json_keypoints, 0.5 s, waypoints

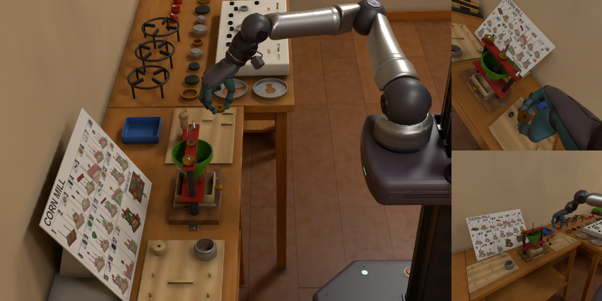R 526 -139 187, 0 0 -100, 95 32 0, 21, tips 15 27 124, 24 63 126, 6 63 125, -10 41 57, -22 41 51. Base. Camera 390 1398 1279, 6 -78 -63, -100 -4 -5
{"arm": {"points": [525.7, -139.4, 306.9, 506.0, -145.5, 186.9, 545.1, -132.6, 186.9], "thumb": [15.0, 27.2, 124.5], "index": [24.3, 63.2, 126.0], "middle": [6.2, 63.5, 125.2], "ring": [-10.3, 41.4, 56.9], "little": [-21.8, 41.1, 51.5]}, "base": [0.0, 0.0, 0.000]}

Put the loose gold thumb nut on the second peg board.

{"arm": {"points": [520.9, -145.2, 179.7, 508.2, -149.2, 59.7, 533.3, -140.2, 59.7], "thumb": [17.3, 45.8, 119.1], "index": [22.2, 51.6, 122.2], "middle": [5.7, 55.3, 121.7], "ring": [-10.3, 42.3, 56.0], "little": [-21.6, 41.6, 50.9]}, "base": [-0.1, -0.2, -0.001]}
